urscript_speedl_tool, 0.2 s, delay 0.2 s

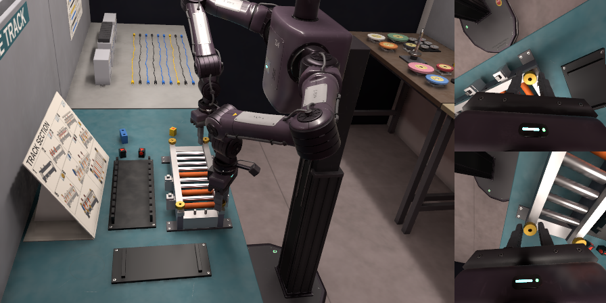R -13 808 1347, 0 100 0, -83 -1 -56, 33. L 49 809 992, 0 100 0, -39 0 -92, 33. Base. Camera 898, 4 53 84, 100 -8 0

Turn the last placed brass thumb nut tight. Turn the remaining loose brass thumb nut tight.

speedl(in_tool([-0.002, 0.002, -0.004, 0.00, 0.00, -0.61]), a=5) # right
rq_move(212) # right
speedl(in_tool([0.003, -0.001, 0.004, 0.00, -0.01, -0.60]), a=5) # left
rq_move(212) # left
set_base([0.000, 0.000, 0.00])
